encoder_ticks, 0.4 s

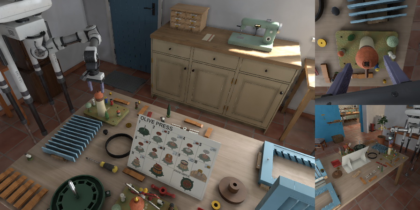R joints -49 103 87 105 76 90 20, 724 -38 226, -1 0 -100, -97 -25 1, 65. Torso joints 684. Base. Camera 1515 -783 972, -34 69 -64, 89 46 2
1491,3217,3041,3240,2917,3067,2270,65,684,0,0,2048

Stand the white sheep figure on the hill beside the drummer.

1596,3223,3024,3259,2907,3079,2344,39,684,0,0,2048
